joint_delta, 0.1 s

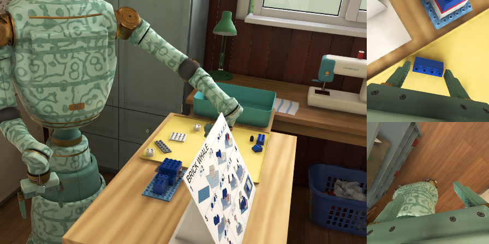R joints 3 -1 -6 95 36 -114 43, 358 -203 713, 0 0 -100, 0 -100 0, 110. L joints 47 45 -44 62 106 -96 -61, 507 372 827, -1 -32 -95, -100 5 -1, 75. Torso joints 369. Base. Camera 1485 -445 1579, -74 52 -43, 55 84 7

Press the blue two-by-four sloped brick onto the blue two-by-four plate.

L498501500503500501502460
